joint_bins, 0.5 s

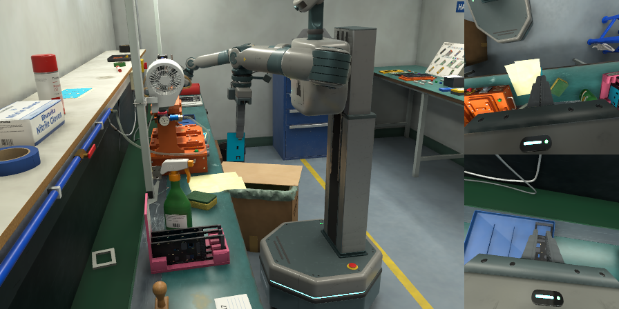R joints 86 74 -98 55 110 -51 -25, 658 -782 107, 52 1 -86, 0 -100 -1, 20. L joints 118 71 -108 134 100 -87 -117, 431 343 220, 7 -3 -100, -1 100 -3, 0. Torso joints 628. Base. Camera 640 1709 632, -12 -94 -33, -99 14 -3

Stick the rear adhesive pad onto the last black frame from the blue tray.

117 121 132 116 136 133 118 40 128 128 128 128 128 128 128 0 128 128 128 128
